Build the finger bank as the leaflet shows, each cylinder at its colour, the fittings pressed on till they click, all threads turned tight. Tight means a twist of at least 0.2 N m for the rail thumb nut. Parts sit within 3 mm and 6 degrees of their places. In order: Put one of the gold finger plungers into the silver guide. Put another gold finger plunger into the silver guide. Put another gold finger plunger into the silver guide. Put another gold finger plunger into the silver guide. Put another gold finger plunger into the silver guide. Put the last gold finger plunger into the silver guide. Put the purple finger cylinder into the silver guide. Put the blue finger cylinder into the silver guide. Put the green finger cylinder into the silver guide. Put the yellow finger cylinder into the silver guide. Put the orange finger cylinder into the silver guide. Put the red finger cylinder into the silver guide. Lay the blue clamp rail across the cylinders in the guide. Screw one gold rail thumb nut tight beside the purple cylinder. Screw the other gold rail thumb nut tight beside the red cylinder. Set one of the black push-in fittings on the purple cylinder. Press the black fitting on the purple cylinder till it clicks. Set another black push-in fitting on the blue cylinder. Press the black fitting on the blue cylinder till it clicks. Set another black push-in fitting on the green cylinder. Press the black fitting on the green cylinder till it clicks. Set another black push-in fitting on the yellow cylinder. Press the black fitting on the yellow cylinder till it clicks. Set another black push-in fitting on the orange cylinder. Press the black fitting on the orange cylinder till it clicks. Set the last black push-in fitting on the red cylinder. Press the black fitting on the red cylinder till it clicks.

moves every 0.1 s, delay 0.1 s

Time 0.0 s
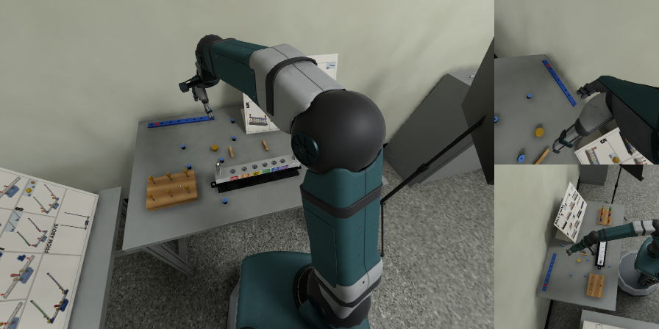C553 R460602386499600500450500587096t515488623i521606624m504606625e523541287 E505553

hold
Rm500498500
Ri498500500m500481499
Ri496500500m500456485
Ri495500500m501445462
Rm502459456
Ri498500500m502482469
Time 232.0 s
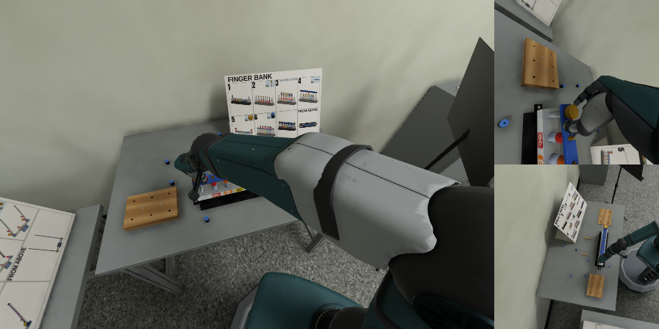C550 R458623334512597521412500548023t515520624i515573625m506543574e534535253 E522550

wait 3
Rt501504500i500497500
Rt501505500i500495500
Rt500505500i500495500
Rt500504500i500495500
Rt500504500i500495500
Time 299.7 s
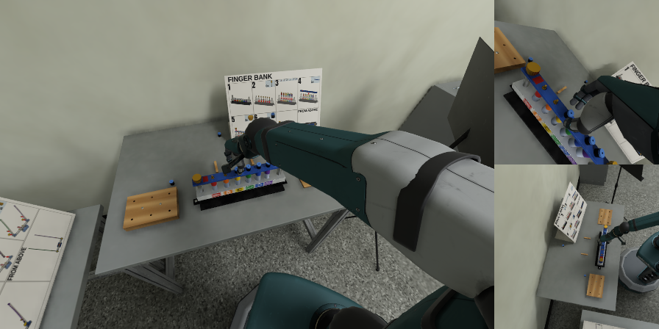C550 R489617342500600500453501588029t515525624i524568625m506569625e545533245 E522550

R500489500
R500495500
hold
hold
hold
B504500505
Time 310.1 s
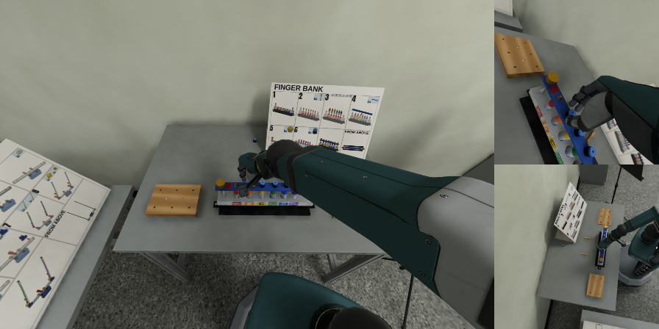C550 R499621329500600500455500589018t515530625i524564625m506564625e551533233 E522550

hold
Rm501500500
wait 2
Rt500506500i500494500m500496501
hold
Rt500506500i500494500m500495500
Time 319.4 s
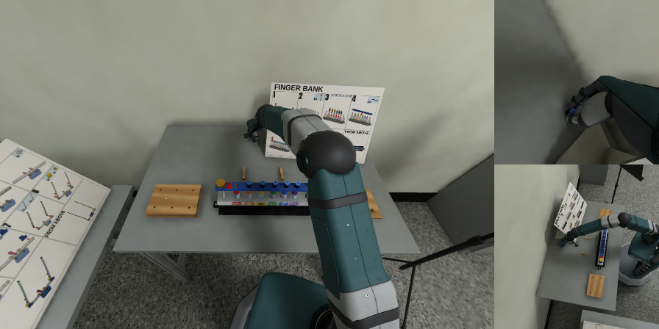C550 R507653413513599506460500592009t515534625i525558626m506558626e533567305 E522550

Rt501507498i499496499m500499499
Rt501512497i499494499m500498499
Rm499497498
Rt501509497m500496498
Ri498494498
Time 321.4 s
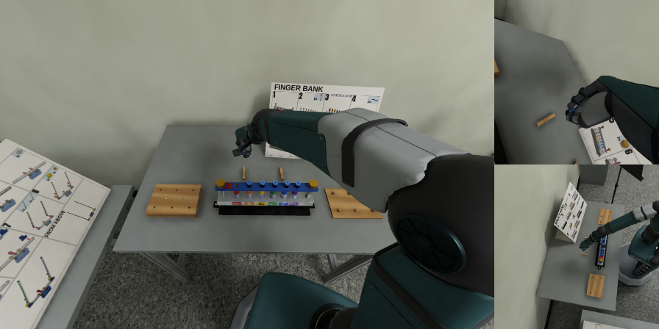C550 R495623358504600504455498589005t515537624i525557625m506558625e541535257 E522550

R488484451498497502500
R488485451498496502500
R489487453497496501500
R490491461497496501500
R492496472498497501500
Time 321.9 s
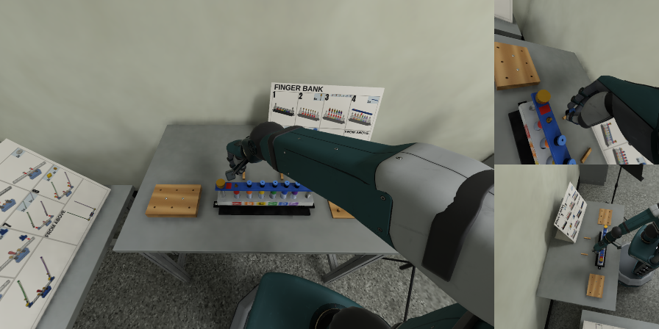C550 R490616334501600501449499586005t515537624i525557625m506558625e549533238 E522550

R494501483
R497505492
R498506498
hold
hold
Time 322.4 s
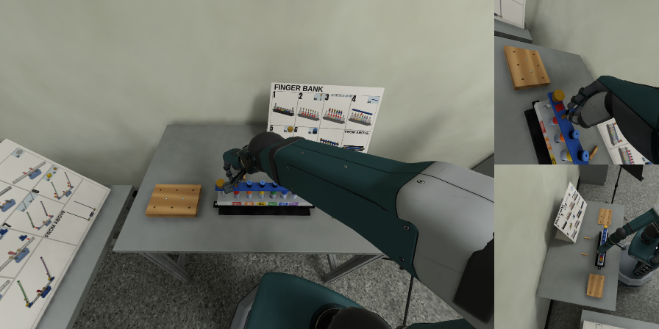C550 R489618329500600500448500585005t515537624i525557625m506558625e550533236 E522550

hold
R500500499
R501502498
R502503498
R502505498
R501506499
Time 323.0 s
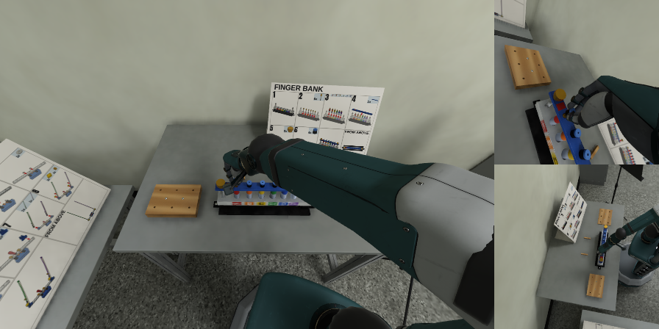C550 R489619329500600500448500585005t515537624i525557625m506558625e550533236 E522550

R500506500
R500505500
hold
hold
R500500500t501508497i498495498m500496498
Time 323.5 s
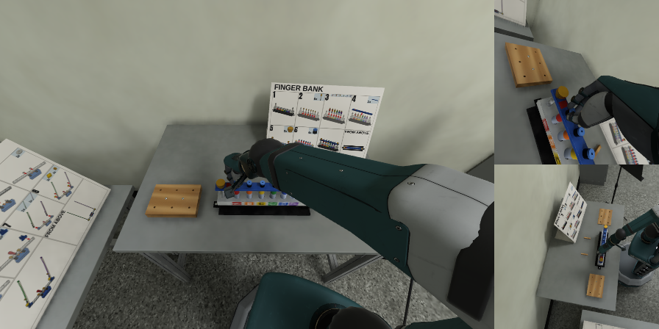C550 R489621329500600500448500585005t515537624i525557625m506558625e549533237 E522550

hold
Rt501506498i499496499m500497499
Rt500502500i500498500m500499500
R500499500t500499500i500501500m500501500
Rt500497500i500503500m500503500
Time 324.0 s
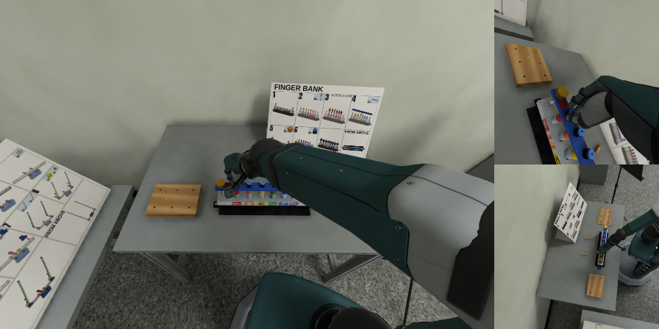C550 R489621329500600500448500585008t515535625i525558626m506559625e549533237 E522550

Rt500496500i500505500m500506500
Rt500495499i500506499m500507500
Rt500496500i499504500m500502501
Rt500498500i499501500m500499500
hold
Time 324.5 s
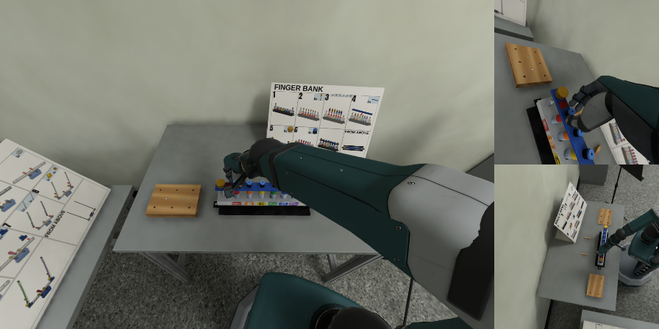C550 R489621329500600500448500585019t515530624i524564626m506564625e549533237 E522550

R500499500
hold
R500499500
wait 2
Rt501506500i500495500m500496500
hold
Ri500494500m500496500
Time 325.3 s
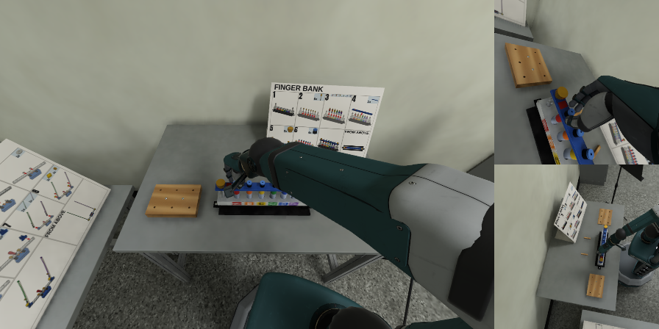C550 R489620329500600500448500585013t515533625i524561626m506561625e549533237 E522550

Rt500505500i500494500m500495500
Rt499500500i500499500
Rm500495500
Rt501511497i499493498m500497498
Rt502520493i498489496m500494496
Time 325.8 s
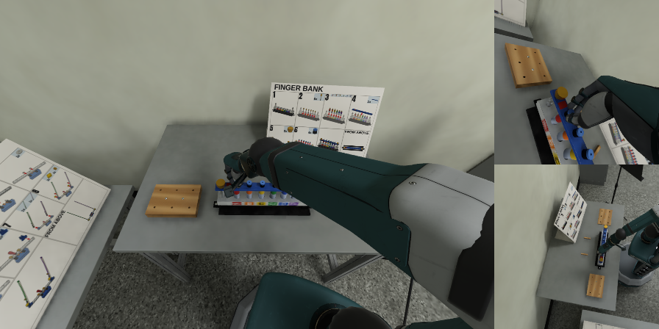C550 R489620329500600500448500585008t515534625i524558626m506557626e549533237 E522550

Rt502521492i498489496m500493495
Ri497489496m499490495
Rt503518493m499489494
R500504500m499492497
R501506500t503514494m500492496
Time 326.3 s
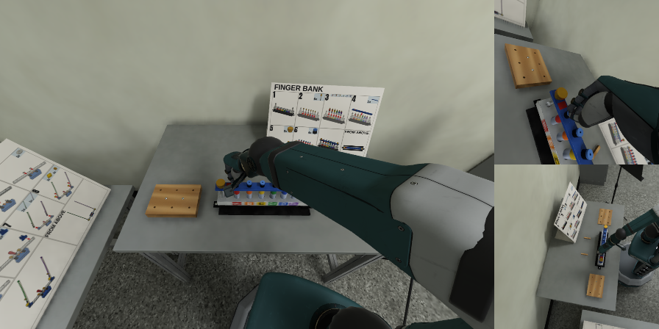C550 R489620329500600500448500585000t514543622i523551624m506556624e550533237 E522550

R501508499t503515494i498493497m500491496
R501510499t504516493i498492497
R501512500t504517492i498492496
R501513500
R501515499t504519492i498491496m500490495
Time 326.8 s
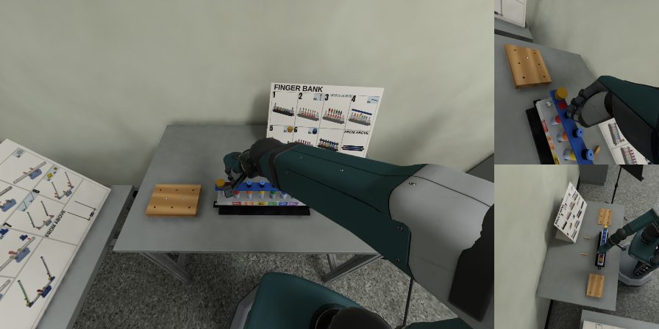C550 R489620329499600501448499585000t514543622i523551624m506556625e549533237 E522550

R501516499t504520491i498490496m500489495
hold
hold
R500508499
R500501499
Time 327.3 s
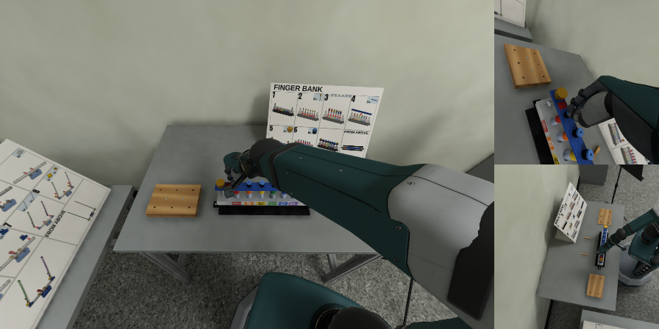C550 R489620329499600501448499585000t515543622i524551624m507556625e549533237 E522550

R500498499
R500496499
R500496499
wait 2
R500500499
hold
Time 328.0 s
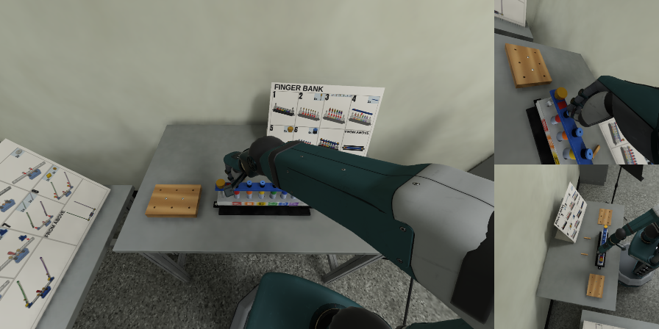C550 R489620329500600500448500585000t515544622i524552625m507557626e550533236 E522550

hold
hold
R500500500
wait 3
Rm498488493
Rt502508496i499498498m499495496
Rt501491501i501510501m500507499
